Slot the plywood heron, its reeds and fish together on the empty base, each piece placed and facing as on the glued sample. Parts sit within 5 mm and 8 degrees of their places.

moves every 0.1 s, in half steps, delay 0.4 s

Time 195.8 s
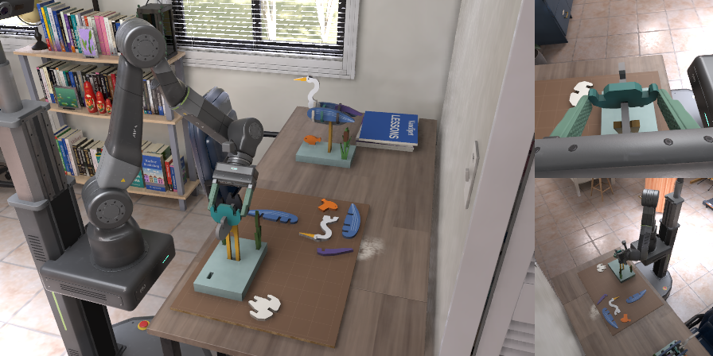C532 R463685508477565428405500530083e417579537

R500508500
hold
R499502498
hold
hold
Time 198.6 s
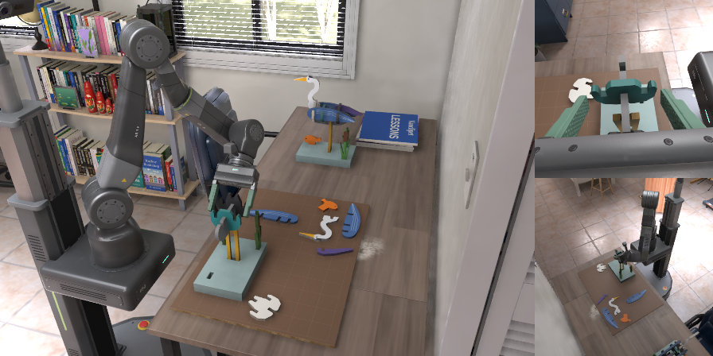C532 R464686511477565428405500530091e419580538

R499476482506534485505
R502482474504534486500
R507486471503534485500
R507490467503534485500
R510492463505534484504
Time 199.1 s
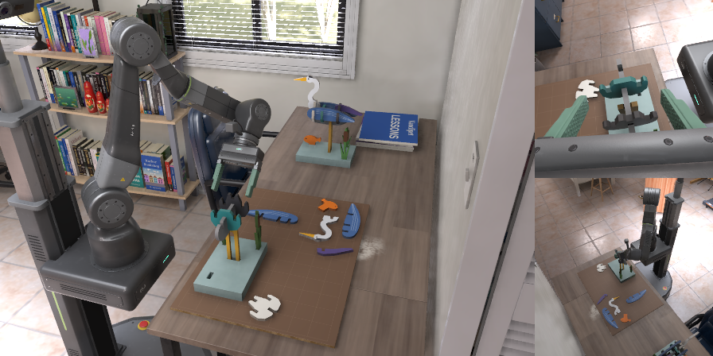C532 R466675517471568433410505544094e414578536

R510496460506534486500
R514498458504534486500
R513504457503534485500
R515508456503534485500
R515512456505534484500
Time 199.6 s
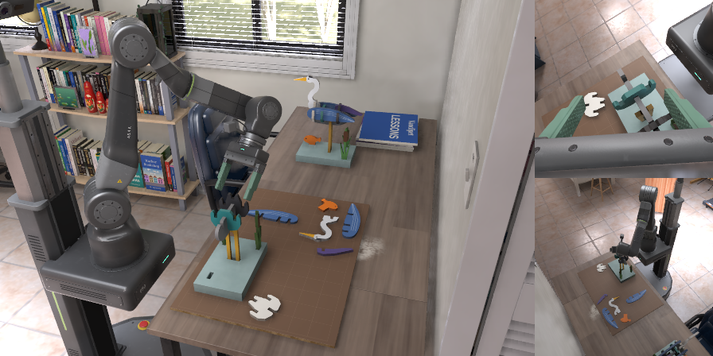C532 R468671509462576447430514570100e414577530

R517518457505534484500
R517524457504534486500
R518528458504532486500
R517534459503532485500
R518540461503534485500
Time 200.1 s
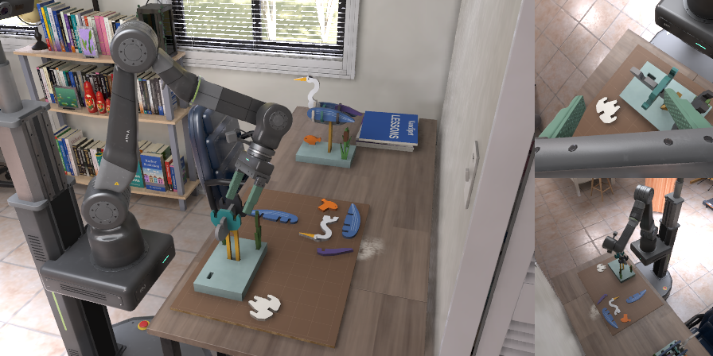C532 R472673497458583464459518589100e417578524

R519548463505534484500
R518556465505534484500
R515564469503534485500
R517572473503534485500
R516576475505534484500
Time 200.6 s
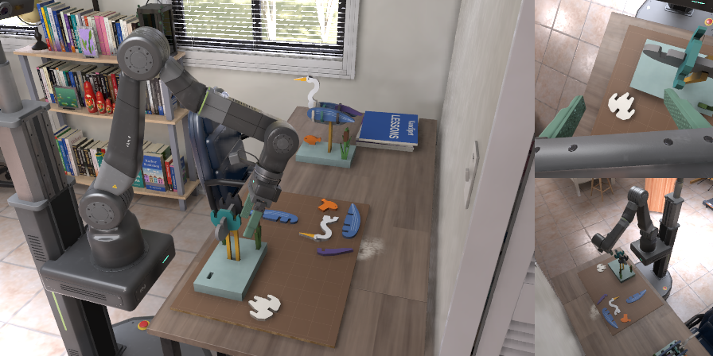C532 R477681486461590480491518598100e424580517

R515580478505534484500
R513582482505534484500
R512580484503532485500
R511572487503532485500
R509564491503530485500
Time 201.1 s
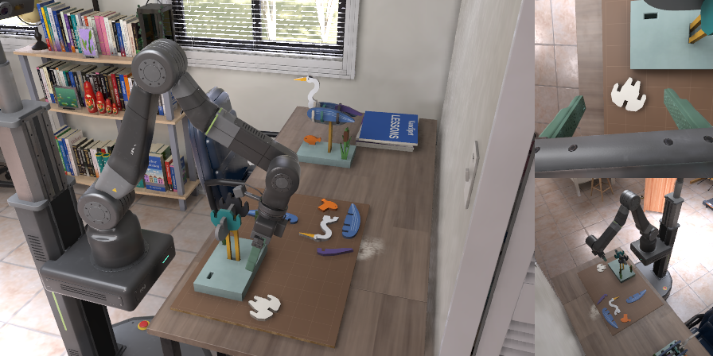C532 R483700478470595495525513596100e434586509

R506552494504526486500
R505538497503522489500
R502520499501514493500
hold
hold
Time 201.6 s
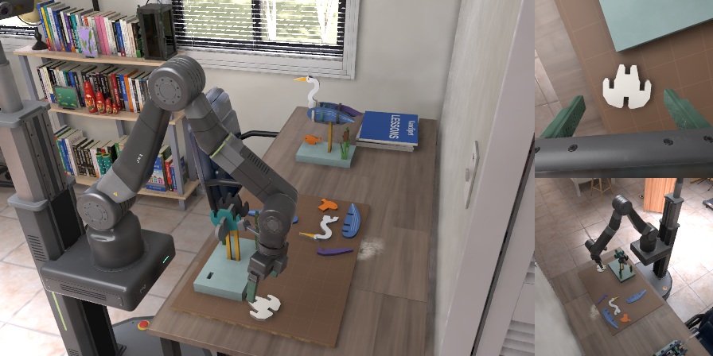C532 R486721474484598506554504584100e444593502

hold
hold
hold
hold
R499498503
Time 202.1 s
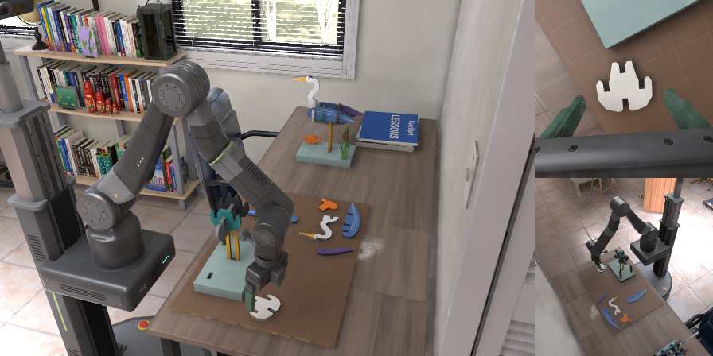C532 R487726473490599509563500578100e446594500

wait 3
R497514499
R496528500501500502500
R496534502
R498532501
R498526501
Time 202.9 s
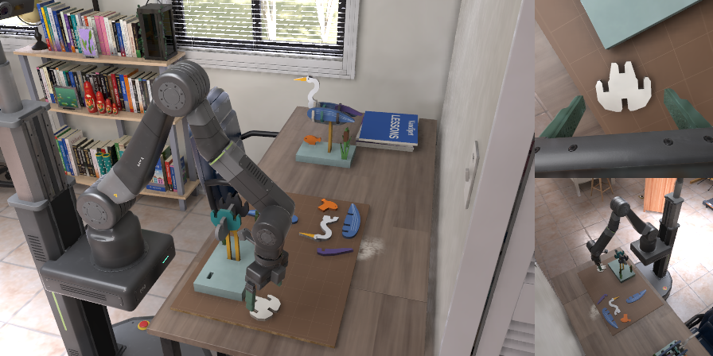C532 R487726474490599509563500578100e445594500

R498520501
R500514500
R498508501
R498504501
hold
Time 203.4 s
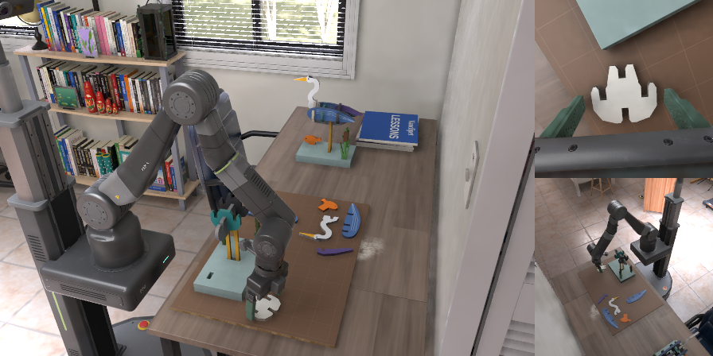C532 R487735474489599509563500578100e451599498

hold
R499498498500500500460
R497498499500500500460
R498498501500500500460
hold
hold
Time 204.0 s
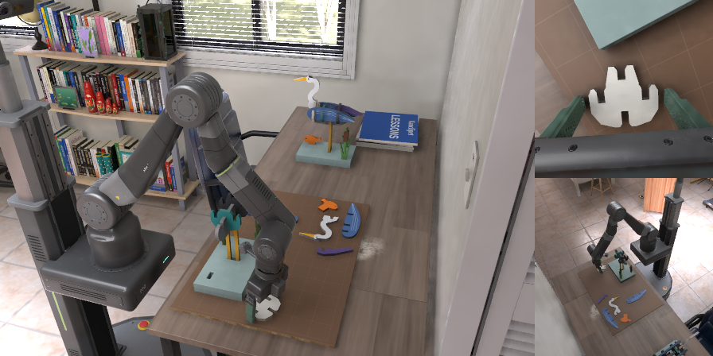C532 R487736474489599509563500578100e452600498

R498500501500500500460
R498500501500500500490
R498500501500500500490
R498500501500500500490
hold
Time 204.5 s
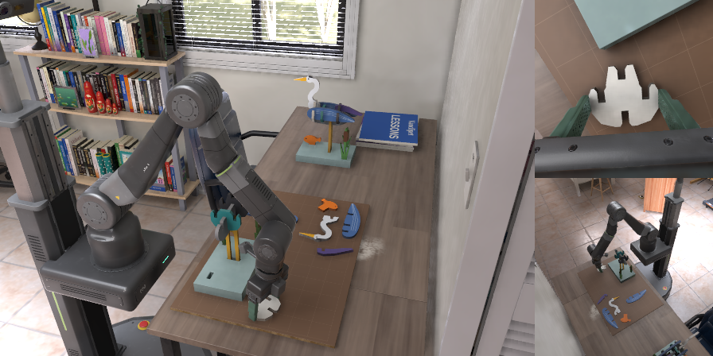C532 R487736474489599509563500578083e452600498

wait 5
R498480501
R495458503504502500500
R488434507515510503500
R481420510524516507500
R475412513530518509500
R473408517533518510500
R471410518535518511500
R470414516535518511500
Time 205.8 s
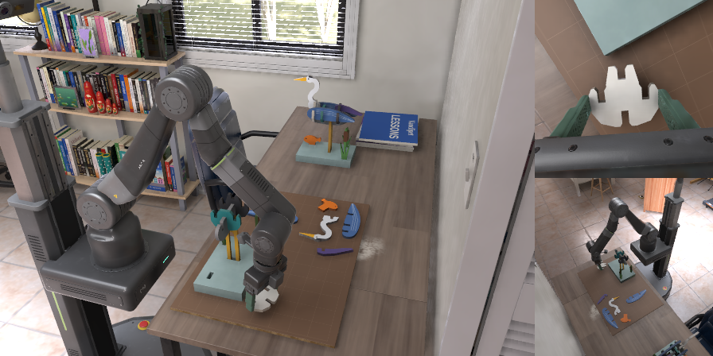C532 R485726475488598517567496574083e447596498

R470422516533518510500
R468428517533518510500
R468436520533518510500
R468444517533518510500
R469452519533518510500
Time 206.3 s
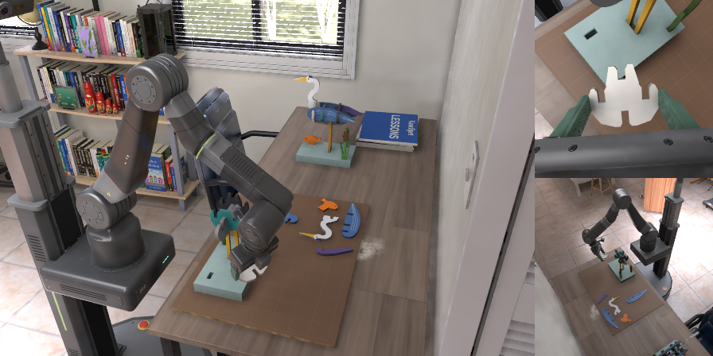C532 R478703479485587547579482558083e434589494

R471456518533518510500
R471462518533518510500
R474466519534518509500
R475470520534518509500
R476472520533518510500
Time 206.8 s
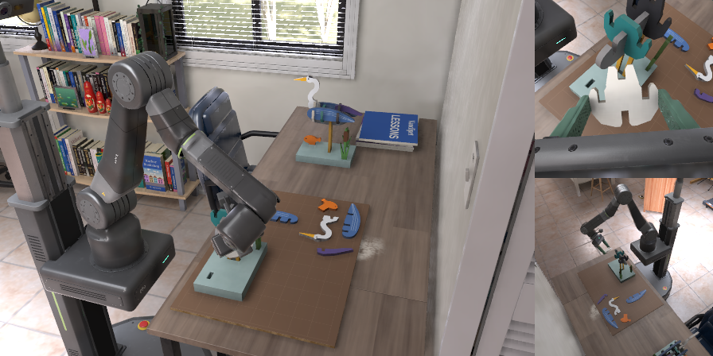C532 R470688483489568573589475537083e427586490

R479474520533518510500
R480476522533518510500
R483480523533518510500
R486482525533518510500
R491484525533518510500
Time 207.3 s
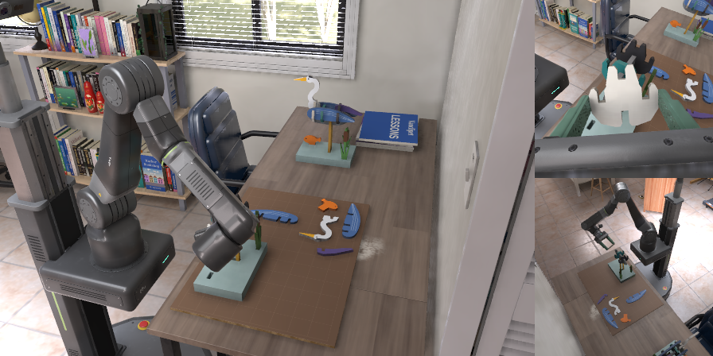C532 R464679488498542591596475513083e423586485

R493486524530518509500
R494492523531518511500
R497502524533518510500
R500516521532518508500
R500526516529516507500
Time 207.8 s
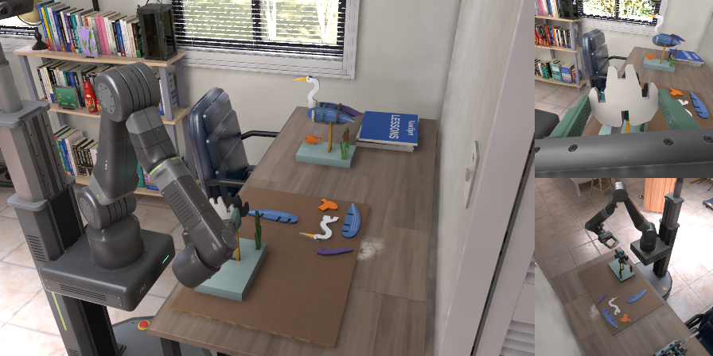C532 R460674494512513598598484490083e423588479

R500530509522512506500
R501528506512506505500
R500518504505502502500
hold
hold
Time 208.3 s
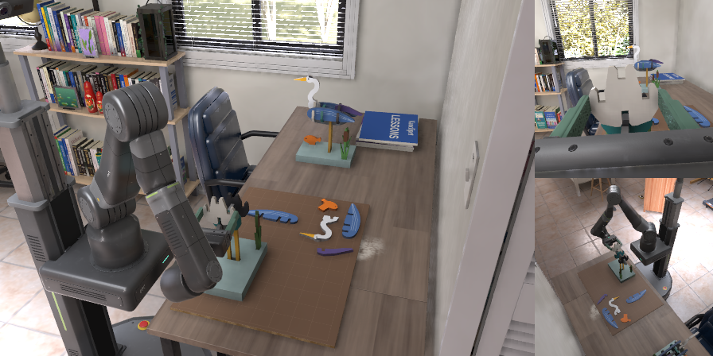C532 R460678499528487595596497472083e427595470

hold
R496500502
R497502504
R497506504499502498500
R497508504
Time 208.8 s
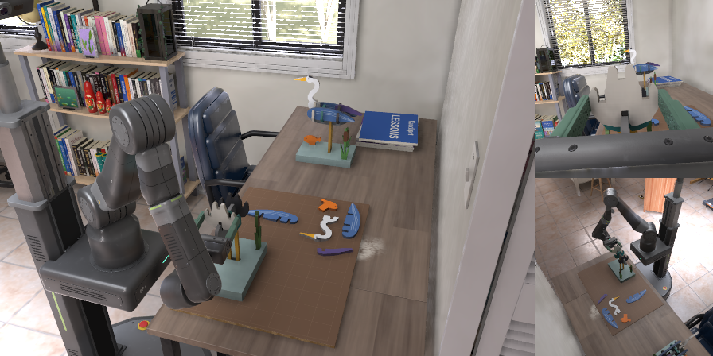C532 R460681500530484594595500470083e431599466

R498510501500500500500
R498510501
R499510503
R499510503
R499510503
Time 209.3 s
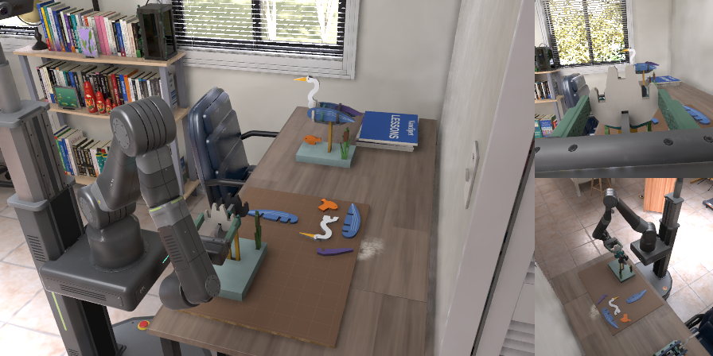C532 R460683500530484594595499469083e432600465

R499510503
R499510503
R498510501
R498510501
R499508503
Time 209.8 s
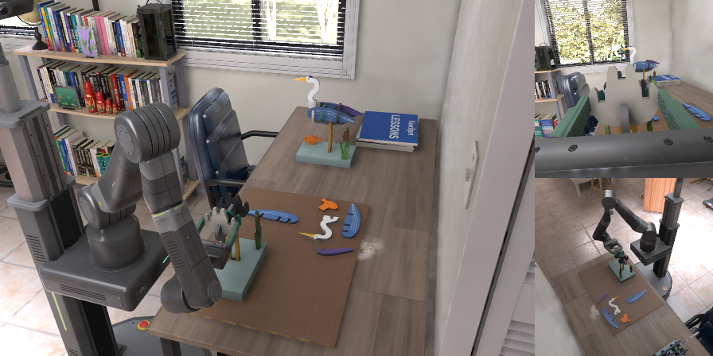C532 R460686500530484594595499470083e433603463

R497504504
hold
R498500501
hold
hold
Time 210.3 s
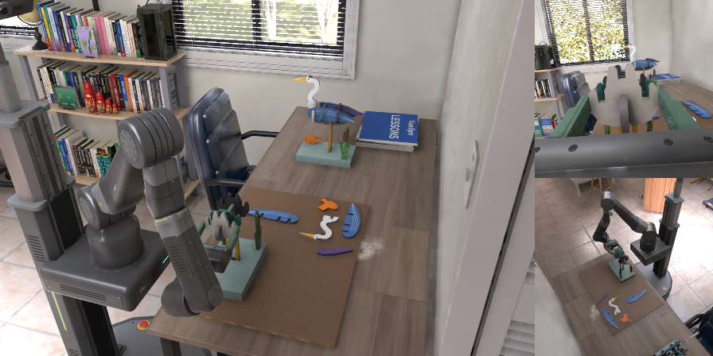C532 R460688500530484594595499470083e435605462

hold
R497498504500500500510
R497498504500500500508
hold
hold
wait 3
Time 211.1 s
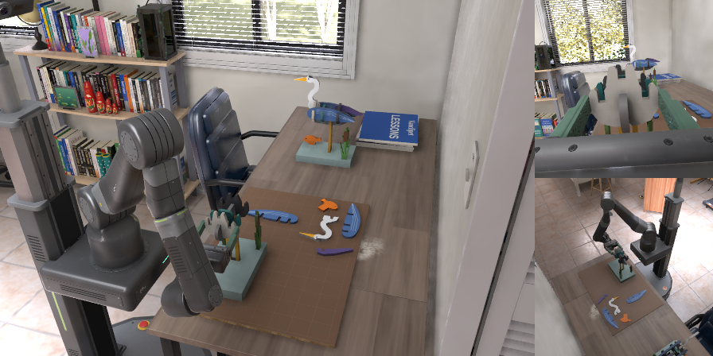C532 R460688500530484594595499470083e435605462

hold
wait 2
R493504483499500498500
R488506465495500496500
R491508457486496491500
R494508460478490485500
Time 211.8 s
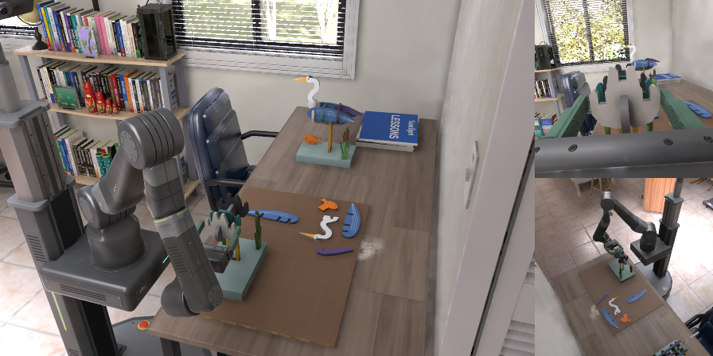C532 R460688500530484594595499470091e435605462

R501508472476484481500
R508506485476480481500
R512504493477478483500
R515502499477476483500
R517502502477474483500
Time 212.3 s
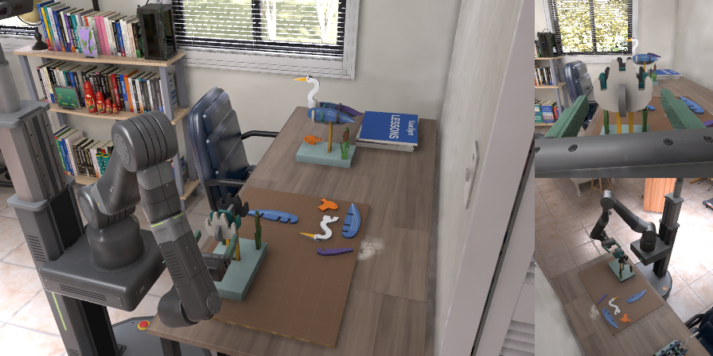C532 R458690491526490596596490473091e433605459

R519502506480474484497
R522502506482474483497
R524502507482472483500
R525502509483472484500
R526504511483472484500
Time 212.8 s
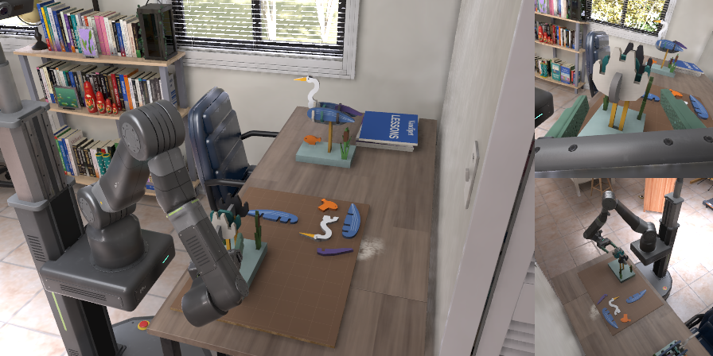C532 R462692489504509599596471498091e436602466

R528504510483472484500
R531504511483470484500
R533504511485470485500
R533504511485470485500
R535506511485470485500
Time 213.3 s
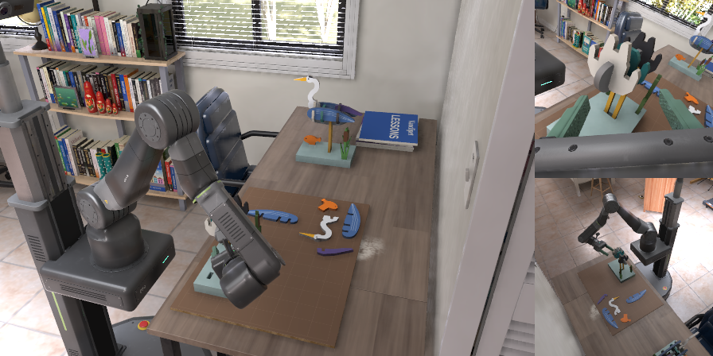C532 R469693490482526595587459528088e442601476

R538506511485470485500
R541508512485470485500
R541508512487468484500
R542508511487468484500
R545510512485470485500
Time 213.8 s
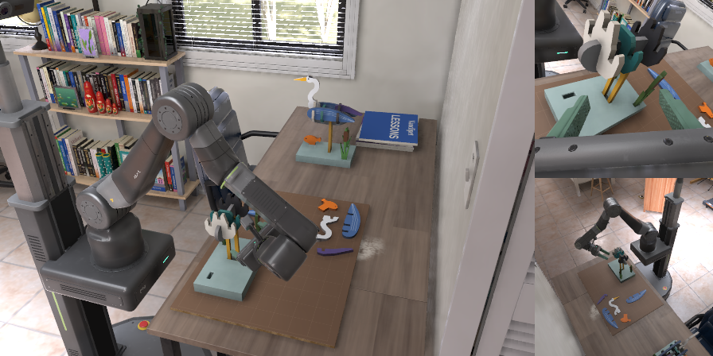C532 R478694493461544581568454557088e449602486

R547510511486470487500
R550512512486468487500
R550514512486468487500
R551516511486468487500
R553518510486468487500
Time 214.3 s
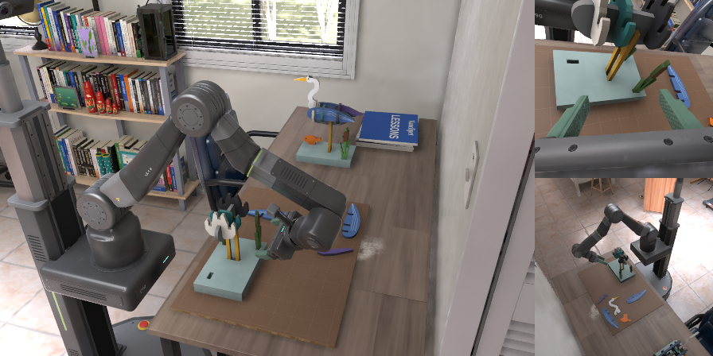C532 R490697495447559561542456579088e456604496

R554520512487468489500
R553522510485468490500
R554526507484468491500
R553528505485466492500
R550528505486468494500
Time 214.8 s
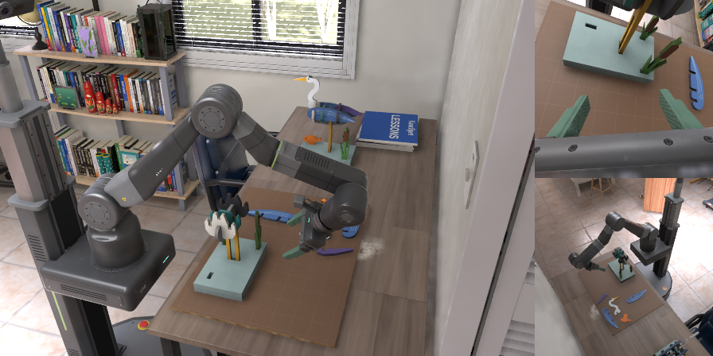C532 R505701498440572535511464593088e464611506

R545524503486470494500
R537520501486474496500
R520510498492484498500
hold
R497498499
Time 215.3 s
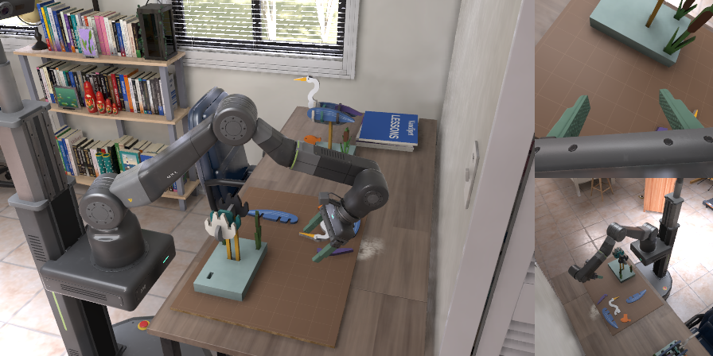C532 R520708500439579506479477595088e473622516

hold
hold
B498505500
B494515500
R498498501 B489527500
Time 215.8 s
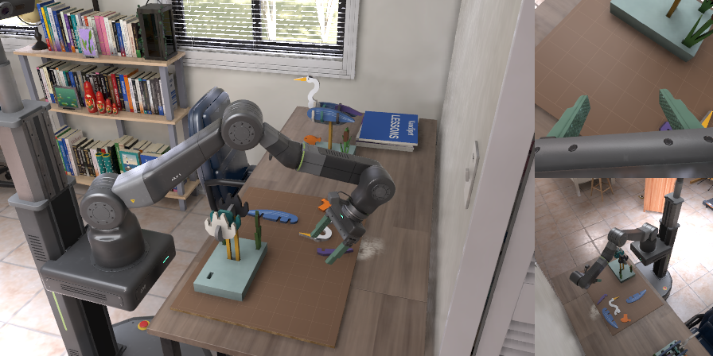C532 R525711500441580493467483593088e476626520

B485537500
B481546500
B478552500
B477557501
B476560501
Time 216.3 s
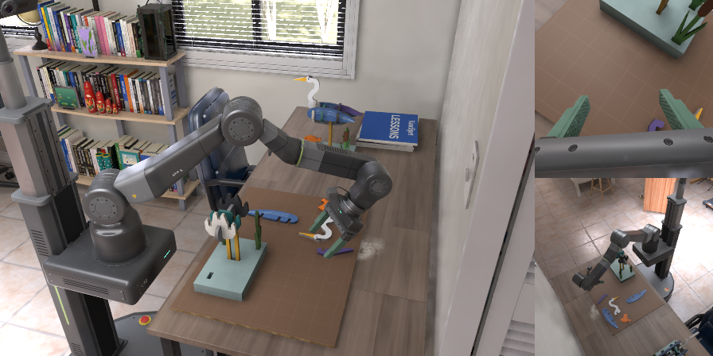C532 R525711508441581494467483593088e476626526

B476561500
B476559500
R497498499 B477556500
B479551500
B482543500
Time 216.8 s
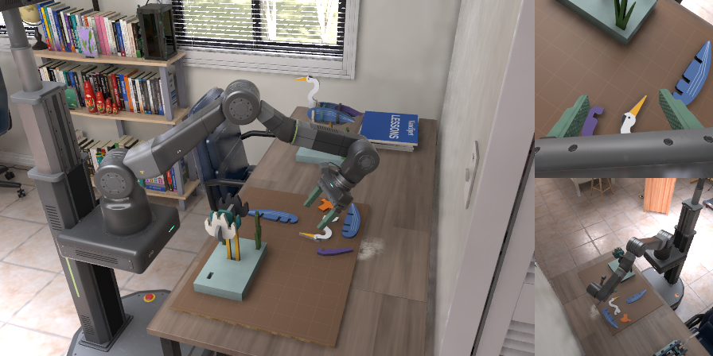C532 R523711541441580493467483593088e474626557

B486534501
R498498496500500500500 B490524501
B495514500
hold
hold
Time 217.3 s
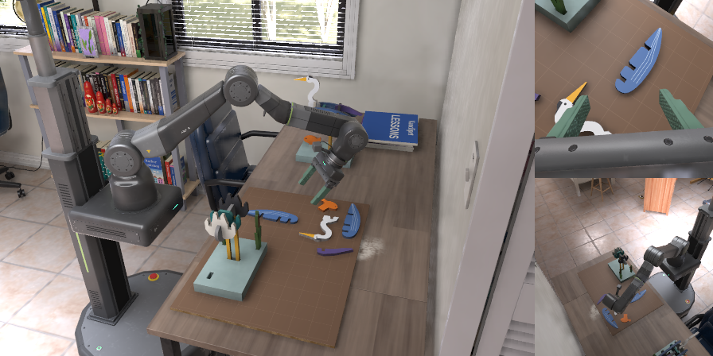C532 R521711571441580493467483593088e472626588

hold
hold
hold
hold
hold
